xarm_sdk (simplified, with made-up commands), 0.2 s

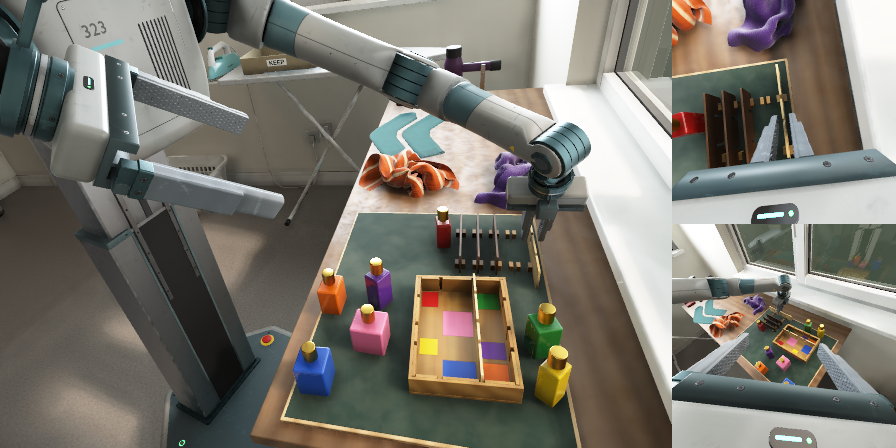R 475 -161 459, 36 71 -60, 74 -61 -28, 128. L 697 342 60, -11 36 -93, 96 28 0, 20. Camera 775 -442 636, -49 67 -56, 85 50 -15
right.set_servo_cartesian([474.9, -161.5, 458.9, -155.5, -48.4, 31.5])
right.set_gripper_position(850)
left.set_servo_cartesian([697.1, 341.7, 59.8, -179.7, -22.3, 106.3])
left.set_gripper_position(134)

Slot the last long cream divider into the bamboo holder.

right.set_servo_cartesian([474.8, -161.5, 459.0, -155.6, -48.5, 31.6])
left.set_servo_cartesian([697.6, 341.8, 54.3, -179.9, -22.3, 106.3])
